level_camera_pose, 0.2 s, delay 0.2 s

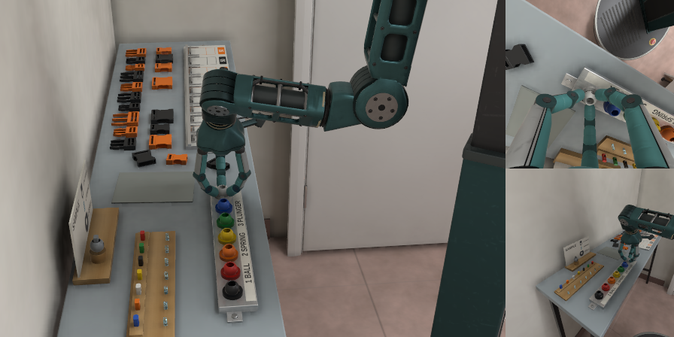R -60 702 1114, 0 100 0, 8 0 -100, 19, tips 0 -18 152, 16 9 152, -15 8 152. Base. Camera 738, 0 51 86, 100 0 0
R485676529500600500508500400019t500500500i500500500m500500500 B500500500

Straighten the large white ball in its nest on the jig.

R485676529500600500508500400021t500498500i502501500m499501500
